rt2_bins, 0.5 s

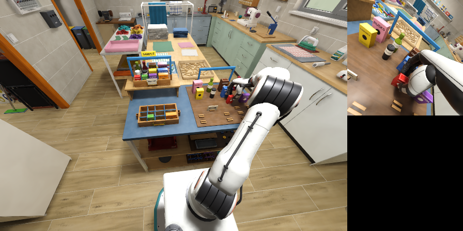R 678 -395 84, 5 1 -100, 100 8 5, 36, tips 21 38 177, 34 95 178, 9 95 178, -14 57 94, -30 55 85. Base. Camera 19 146 687, 64 -7 -76, -11 -99 0

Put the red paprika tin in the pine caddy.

0 128 128 127 128 128 128 206 128 134 128 128 124 128 128 124 128 128 128 128 128 128 128 128 128 128
